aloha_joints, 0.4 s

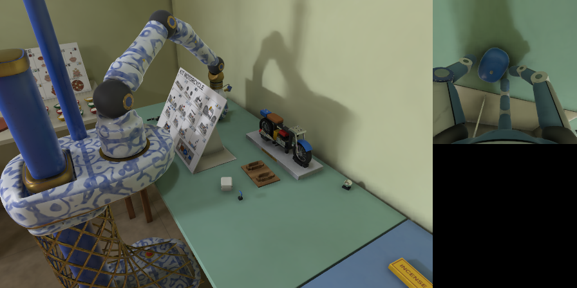R joints -40 58 -19 81 23 46 115, 544 258 30, 0 0 -100, -21 -98 0, 48, tips 0 -62 147, 15 9 147, -15 9 147. Torso joints 573. Base. Camera -49 -832 674, 40 74 -54, 87 -49 -3
[-0.697, 1.007, -0.330, 1.406, 0.395, 0.795, 2.011, 0.34, 0.000, -0.062, 0.147, 0.015, 0.009, 0.147, -0.015, 0.009, 0.147, 0.573, 0.000, 0.000, 0.000]

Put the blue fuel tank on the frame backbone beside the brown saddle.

[-0.694, 1.023, -0.324, 1.405, 0.400, 0.776, 2.007, 0.34, 0.000, -0.061, 0.147, 0.015, 0.009, 0.147, -0.015, 0.009, 0.147, 0.573, 0.000, 0.000, 0.000]
